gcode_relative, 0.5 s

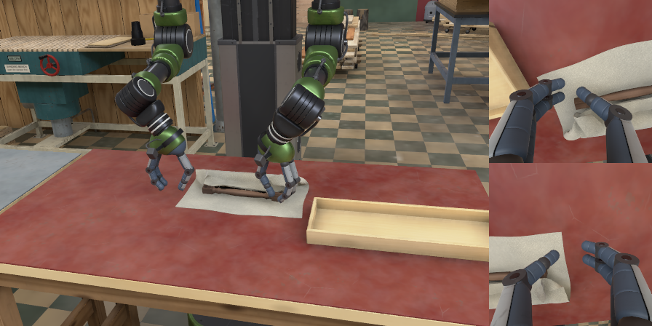R 364 -119 53, 0 -3 -100, 2 -100 3, 34, tips 0 -26 146, 12 25 146, -12 25 146. L 354 153 49, 1 2 -100, -36 -93 -2, 17, tips 0 18 145, 12 -17 146, -12 -15 146. Base. Camera 1288 367 559, -87 -27 -41, -28 96 -5

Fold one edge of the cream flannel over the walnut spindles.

T1 G91 G1 X0.8 Y-0.4 Z-0.2 A0.0 B0.0 C0.0 S33.6
T2 G91 G1 X-5.5 Y-35.0 Z0.9 A-0.8 B0.5 C-18.3 S13.3
T2 M100 (thumb) 0.0 0.2 1.4
T2 M100 (index) 0.0 -0.1 1.6
T2 M100 (middle) 0.0 -2.5 0.6
